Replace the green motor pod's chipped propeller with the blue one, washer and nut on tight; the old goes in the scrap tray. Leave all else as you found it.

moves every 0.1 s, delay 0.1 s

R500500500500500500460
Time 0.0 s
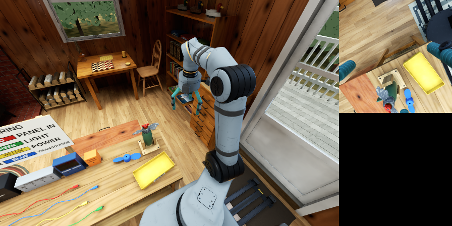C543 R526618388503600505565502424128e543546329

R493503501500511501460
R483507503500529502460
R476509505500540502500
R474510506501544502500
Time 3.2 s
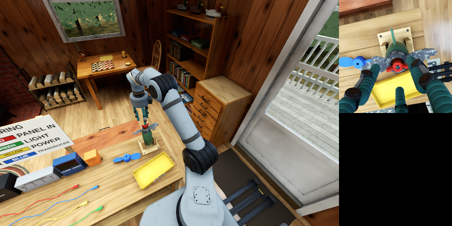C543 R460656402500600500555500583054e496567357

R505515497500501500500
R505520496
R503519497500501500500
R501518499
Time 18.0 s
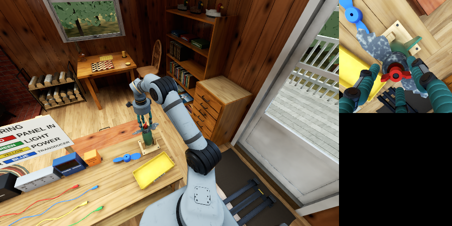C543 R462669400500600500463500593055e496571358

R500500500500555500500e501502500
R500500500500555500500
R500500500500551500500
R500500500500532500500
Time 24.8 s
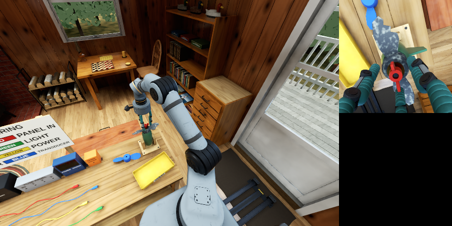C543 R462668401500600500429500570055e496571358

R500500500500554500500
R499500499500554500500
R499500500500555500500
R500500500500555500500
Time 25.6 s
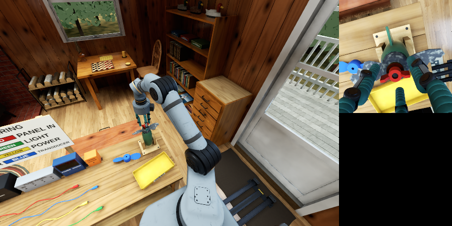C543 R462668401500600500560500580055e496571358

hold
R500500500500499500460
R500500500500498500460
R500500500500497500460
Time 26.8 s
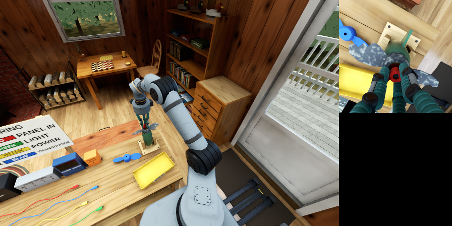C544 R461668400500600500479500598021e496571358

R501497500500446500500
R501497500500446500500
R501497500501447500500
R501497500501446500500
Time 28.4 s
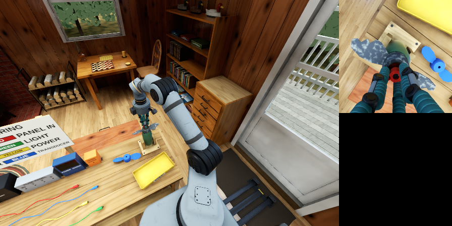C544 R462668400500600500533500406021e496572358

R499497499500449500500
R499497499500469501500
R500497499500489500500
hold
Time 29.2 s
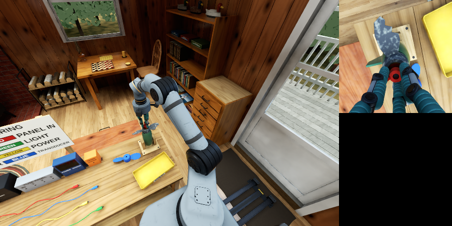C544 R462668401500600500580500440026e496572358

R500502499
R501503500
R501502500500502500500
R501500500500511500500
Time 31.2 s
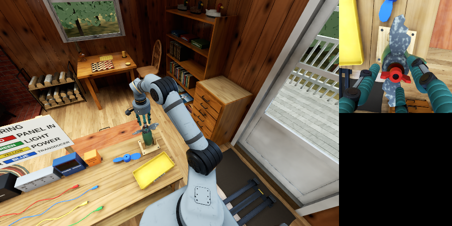C543 R462668400500600500406500533055e496571358

R500500500500551500500
R500499500500552500500
R500499500500552500500
R500500500500552500500e502504500
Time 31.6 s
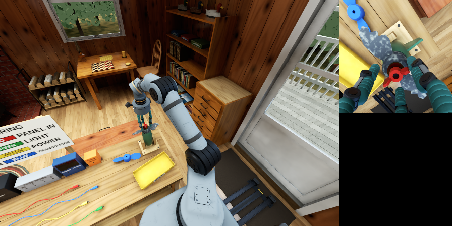C543 R462668400500600500457500590055e496571358

R500501500500548500500
R501500500500530500500
R500500500500510500500
hold
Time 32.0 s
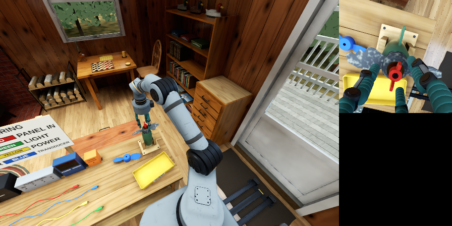C543 R462668400500600500512500599055e496572358

hold
R500500500500499500460
R500500500500498500460
R499500500500497500461
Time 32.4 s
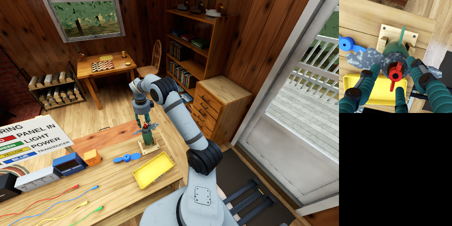C543 R462668400500600500511500599050e496572358

R499500500500494500500
R500499500500488500500
R500499500500481500500
R499499499500468500500
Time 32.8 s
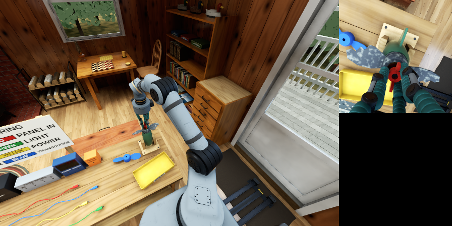C544 R462668401500600500497500600022e496572358

R499499499500455500500
R499498499500449500492
R500497499500449500500
R500497499500449500500
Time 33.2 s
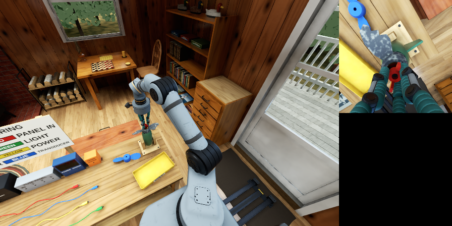C544 R461668400500600500435500576021e496571358

R500497499500449500500
R500497499500449500500
R500497499500449500500
R500497499500448500500
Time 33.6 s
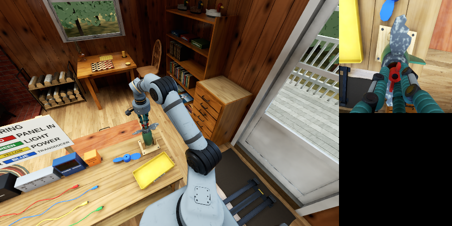C544 R461668400500600500400500509021e496571358

R500497500500449500500
R500497500500449500500e502502500
R500497500500449500500
R501497500500449500500
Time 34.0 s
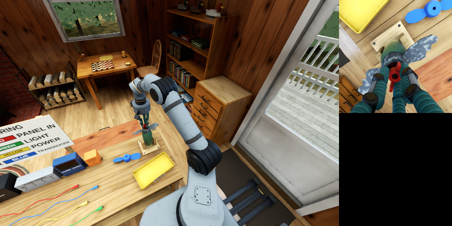C544 R461668400500600500423500437021e496572358

R500497500500449500500
R500497500500449500500
R500497500500449500500
R500497501501449500500
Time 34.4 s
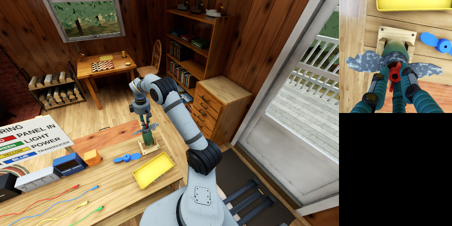C543 R462668400500600500480500402021e496572358

R500497501501449500500
R500497501500449500500e502501499
R500497501500449500500
R500497501501448501500
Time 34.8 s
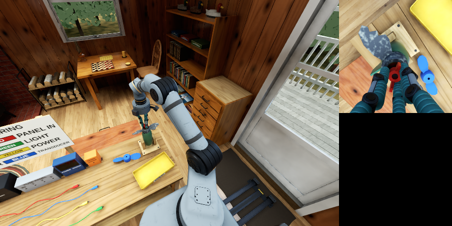C543 R462668400500600499562499422021e496572358

R499497501500449501500
R499497501500449500500
R499497501501453501500
R499497500500470501500
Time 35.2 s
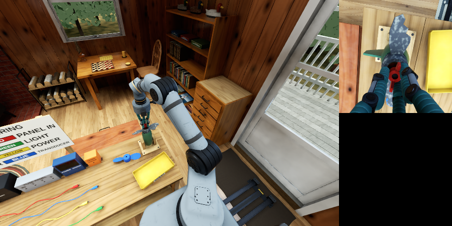C544 R462668400500600500599500487021e496572358

R499497500
R499500500500499500500
hold
R499499499
R494489493500500500500
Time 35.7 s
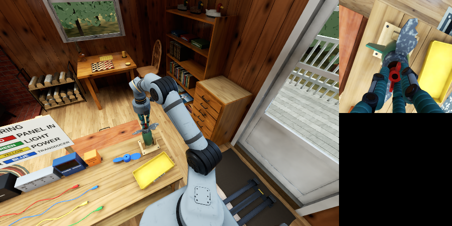C543 R461667401500600500600500505021e496571358

R488480484
R479484469500499500500
R473496459e489495479
R470505456499499499500
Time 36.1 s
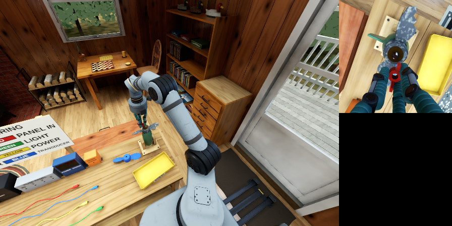C543 R456661394499600500600501505021e495567353

R470510457499499500500
R471519460
R473526462499499500500
R475532465499498500500
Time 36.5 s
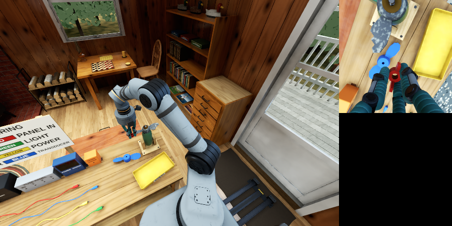C543 R443666375500600500600500507021e487567344

R477537468
R479539470500499501500
R478538470
R478538470500499501500
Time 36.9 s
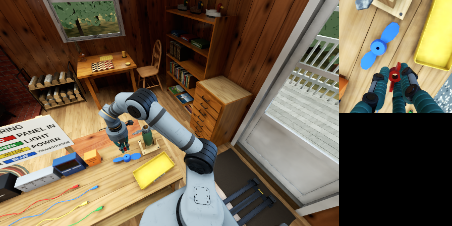C543 R433682360501600500600499509021e476574339

R478539469500498501500
R478538470
R478538470500499501500
R479539471e477532485
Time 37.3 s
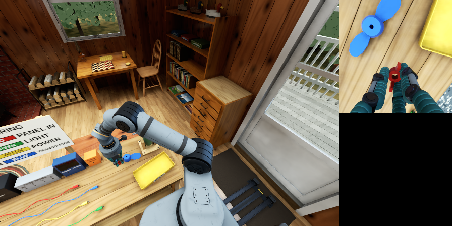C543 R423699347501600500599499511021e465585333

R480539473500499501500e480533485
R486541481e483534490
R493539492
R498530498
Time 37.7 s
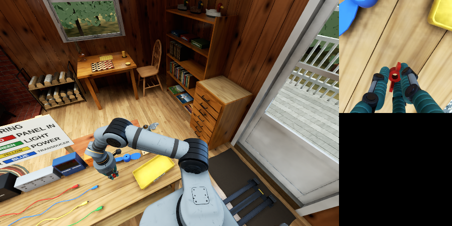C543 R416714336501600500599499512021e455599327

R500520501
R500512502
R500509501
R500504500
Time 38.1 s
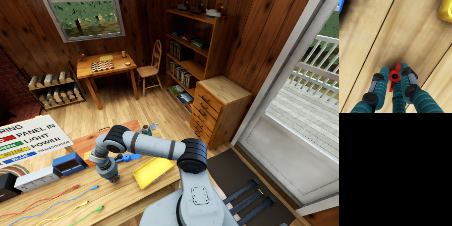C543 R415726335500600500599500512021e452607327

hold
hold
R500501500500500500523
hold
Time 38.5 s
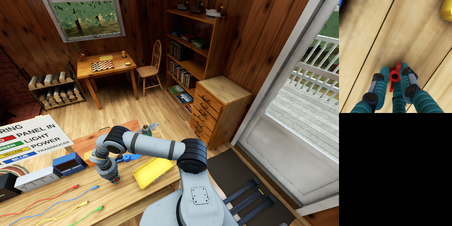C543 R415727335500600500599500512021e452608327

R500500500
hold
hold
hold
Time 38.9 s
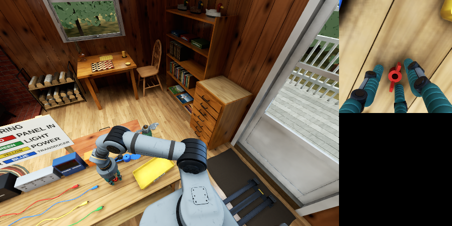C543 R415727335500600500599500512044e452608327

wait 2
R500497500
R501482501
R503466503500502500500
R508456511500506500500
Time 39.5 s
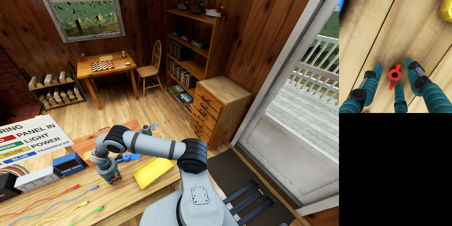C543 R415724335500600500599500512044e453605327

R514454519500511499500
R519456526500515499500
R522459530500518499500
R523460532499519499500
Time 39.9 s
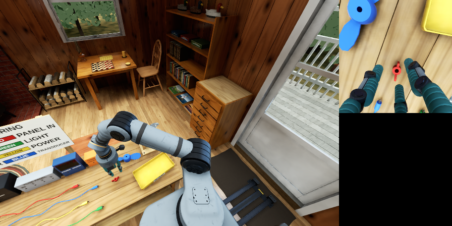C543 R420705343499600500600501497044e462590331

R523461532499519499500
R522461532500519499500e528477513
R522461532500519499500
R523460531500519499500
